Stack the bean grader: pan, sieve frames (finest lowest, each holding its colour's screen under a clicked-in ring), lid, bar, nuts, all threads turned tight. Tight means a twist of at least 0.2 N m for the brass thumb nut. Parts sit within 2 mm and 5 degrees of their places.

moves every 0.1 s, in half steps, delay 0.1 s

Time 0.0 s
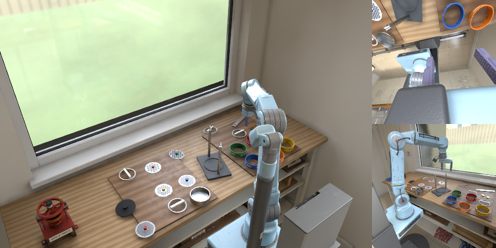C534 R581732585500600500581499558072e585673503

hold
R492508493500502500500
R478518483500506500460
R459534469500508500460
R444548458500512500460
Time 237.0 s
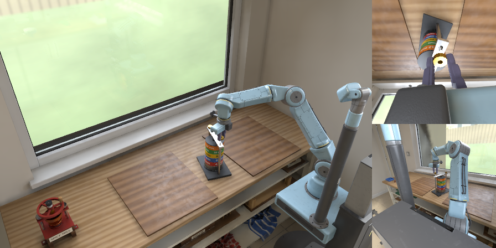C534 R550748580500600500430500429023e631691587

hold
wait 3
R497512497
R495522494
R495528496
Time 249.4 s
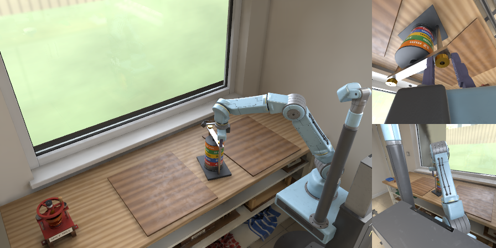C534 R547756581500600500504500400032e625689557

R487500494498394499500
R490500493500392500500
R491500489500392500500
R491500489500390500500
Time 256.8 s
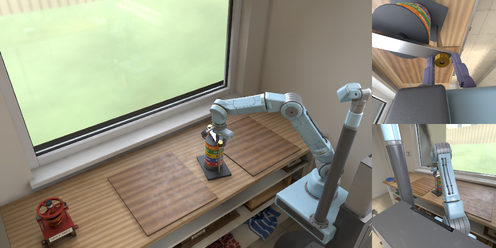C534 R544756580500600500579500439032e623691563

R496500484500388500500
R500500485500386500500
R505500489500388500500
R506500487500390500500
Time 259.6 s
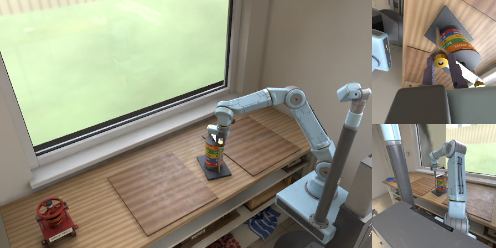C534 R550756576500600500411500545024e630690581

R492500493502604501500
R491500495502604501500
R490500497500602500500
R490500499500604500500
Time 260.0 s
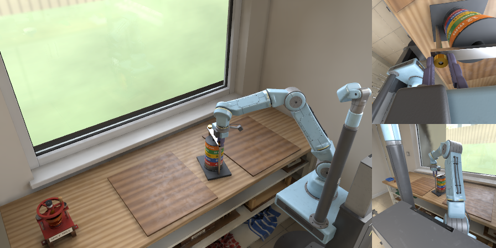C534 R548756575500600500469500595024e628689575

R491500501501608498500
R491500503501610498500
R492500506501610498500
R494500506501608498500
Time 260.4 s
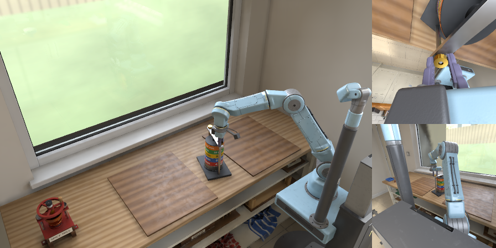C534 R546756575500600500548501588024e626690571

R495500509501610498500
R497500510501610498500
R499500510501610498500
R501500511501610498500
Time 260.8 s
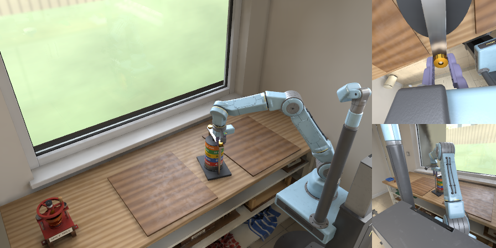C534 R544757577499600500597501525024e624690567

R503500509501610498500
R505500510501610498500
R506500508499610498500e500500487
R508500507499610498500e500498487
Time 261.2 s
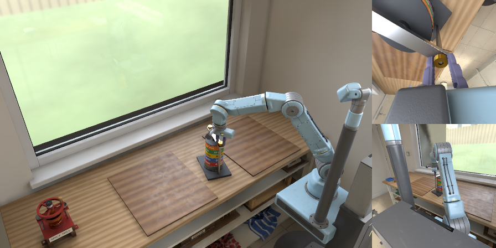C534 R545757579499600500584501446024e624690563

R509500505499608498500e501498482
R510500503501610498500e502498480
R510500501500610500500
R511500499500608500500
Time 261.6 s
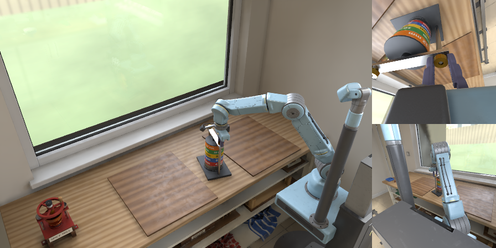C534 R547757581500600500516500401024e624690559

R509500499500594500500
R504500499500550500500
R500500500500516500500
hold
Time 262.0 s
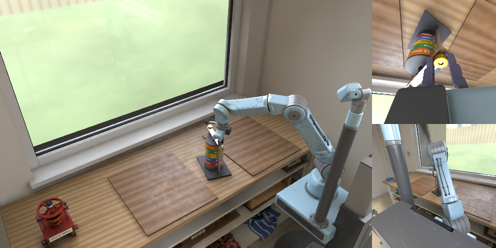C534 R549757580500600500456500410024e625689555

hold
R498500499500498500510
R498500499500498500507
hold
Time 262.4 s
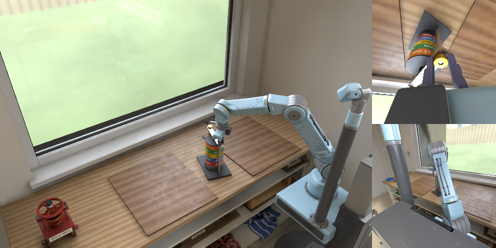C534 R549757580500600500455500411026e625689555

hold
R498500501500490500500
R497500503500462500500
R494502505500434500500
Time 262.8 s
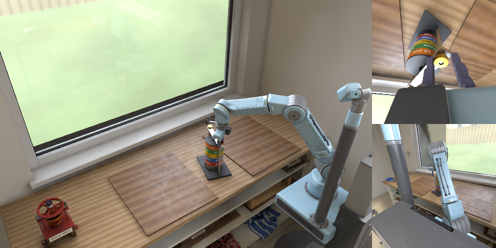C534 R549757581500600500457500410032e625689555

R491500503498412499500
R487500502498398499500
R486500498499394502500
R487500494499394502500
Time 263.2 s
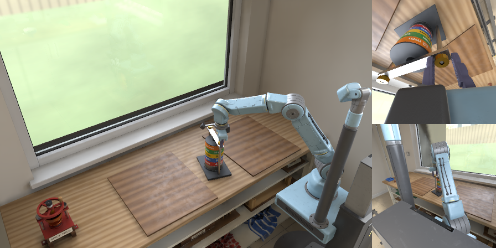C534 R547757581500600500508500400032e624690559

R490500493500392500500
R490502491500392500500
R493500488500392500500
R496498486500390500500
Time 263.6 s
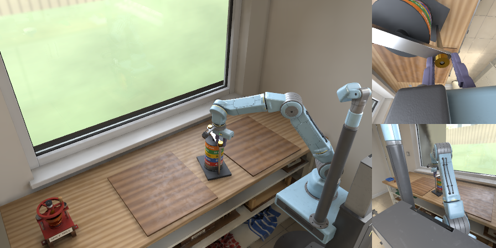C534 R544757580500600500584500446032e623691564

R498500487500388500500
R500500485500388500500
R505500485500388500500
R508500488500388500500
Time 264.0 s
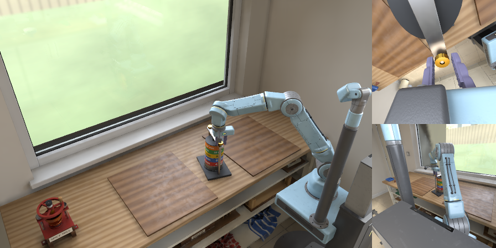C534 R544757577500600500596500528032e624691567

R511500491500390500500
R511500493500392500500
R512500493500392500500
R514500496498394499500
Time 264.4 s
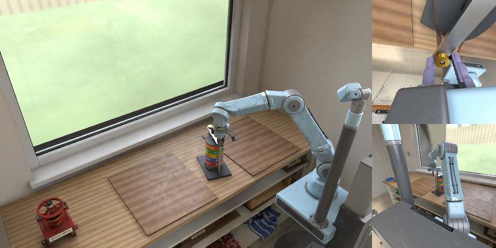C534 R546757574500600500544500590032e626690571

R515500500498392499500
R513500504500392500500
R513500506500396500500
R513500506500396500500
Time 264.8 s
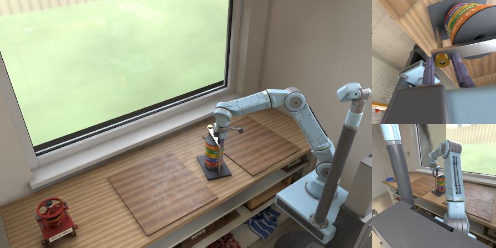C534 R548757574500600500466500594032e629689575

R510500509500396500500
R507500511500396500500e507504531
R503500511498402499500
R498500512498416499500
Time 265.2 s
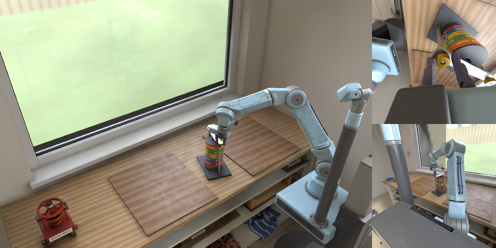C534 R551757576500600501409500542032e631689581

R496500507499438502468
R497500503500470500500
R499500502500492500500
hold
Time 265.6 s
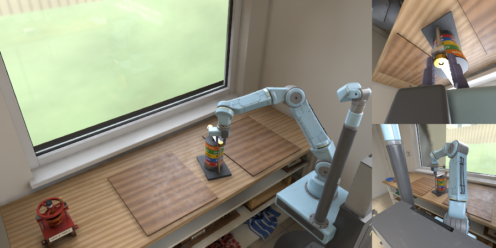C534 R550757578500600500400500497025e630691584

hold
hold
R501500498500518500500
R500500494500558500500
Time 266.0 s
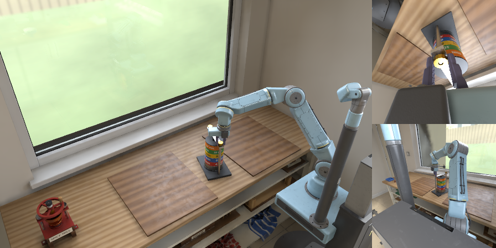C534 R550757578500600500400500497024e630691584

R499500491500590500500
R497500491500604500500
R496500493500604500500
R494500494500604500500
